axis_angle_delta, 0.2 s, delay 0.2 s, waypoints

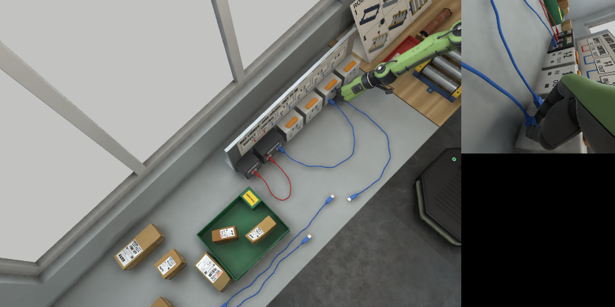R 298 -709 45, -2 -59 -81, 100 -8 4, 1, tips 20 37 123, 16 59 126, 7 45 62, -10 43 56. Base. Camera 1021 -280 1621, -13 -34 -93, -72 68 -15

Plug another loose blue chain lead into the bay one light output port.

position: -0.4 -0.7 0.2; rotation: 0.06 0.87 -0.49 1.0; gripper: 0.0; thumb: 0.2 3.4 -1.8; index: 0.7 -3.8 -2.1; middle: 0.0 0.0 0.1; ring: 0.0 0.0 0.0
base: -0.1 0.0 0.0
